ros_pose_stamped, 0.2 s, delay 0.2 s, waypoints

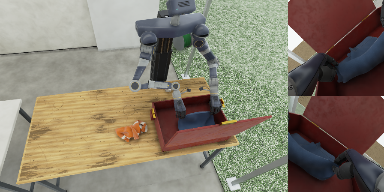R 527 -57 111, 32 3 -95, 95 -7 31, 0, tips 19 46 122, 21 61 126, 5 57 125, -12 51 122, -27 53 110. L 559 184 113, 30 -6 -95, -93 21 -31, 0, tips 14 -57 117, 24 -62 126, 4 -51 122, -13 -52 122, -28 -54 109. Base. Camera 1092 -559 1262, -57 19 -80, 28 96 3
right_pose: {position: {x: 0.5269, y: -0.0567, z: 0.1109}, orientation: {x: 0.721, y: 0.674, z: 0.129, w: 0.098}}
right_gripper: {position: 0.0000}
right_thumb: {thumb_x: 0.0192, thumb_y: 0.0458, thumb_z: 0.1215}
right_index: {index_x: 0.0210, index_y: 0.0613, index_z: 0.1264}
right_middle: {middle_x: 0.0053, middle_y: 0.0575, middle_z: 0.1255}
right_ring: {ring_x: -0.0124, ring_y: 0.0510, ring_z: 0.1219}
right_little: {little_x: -0.0273, little_y: 0.0530, little_z: 0.1096}
left_pose: {position: {x: 0.5588, y: 0.1840, z: 0.1127}, orientation: {x: -0.615, y: 0.773, z: -0.122, w: 0.100}}
left_gripper: {position: 0.0000}
left_thumb: {thumb_x: 0.0144, thumb_y: -0.0575, thumb_z: 0.1167}
left_index: {index_x: 0.0241, index_y: -0.0623, index_z: 0.1262}
left_middle: {middle_x: 0.0037, middle_y: -0.0508, middle_z: 0.1225}
left_ring: {ring_x: -0.0126, ring_y: -0.0515, ring_z: 0.1217}
left_little: {little_x: -0.0279, little_y: -0.0536, little_z: 0.1092}
base: {forward: 0.0000, left: 0.0000, turn_left: 0.000}

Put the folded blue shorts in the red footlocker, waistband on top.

right_pose: {position: {x: 0.5227, y: -0.0561, z: 0.1072}, orientation: {x: 0.721, y: 0.673, z: 0.128, w: 0.098}}
right_gripper: {position: 0.0008}
right_thumb: {thumb_x: 0.0208, thumb_y: 0.0781, thumb_z: 0.1013}
right_index: {index_x: 0.0195, index_y: 0.0330, index_z: 0.1134}
right_middle: {middle_x: 0.0052, middle_y: 0.0436, middle_z: 0.1185}
right_ring: {ring_x: -0.0124, ring_y: 0.0527, ring_z: 0.1218}
right_little: {little_x: -0.0271, little_y: 0.0539, little_z: 0.1096}
left_pose: {position: {x: 0.5544, y: 0.1853, z: 0.1089}, orientation: {x: -0.615, y: 0.772, z: -0.125, w: 0.103}}
left_thumb: {thumb_x: 0.0204, thumb_y: -0.0765, thumb_z: 0.1024}
left_index: {index_x: 0.0193, index_y: -0.0364, index_z: 0.1145}
left_middle: {middle_x: 0.0046, middle_y: -0.0451, middle_z: 0.1194}
left_little: {little_x: -0.0278, little_y: -0.0536, little_z: 0.1092}
base: {forward: 0.0002, left: -0.0002, turn_left: 0.000}
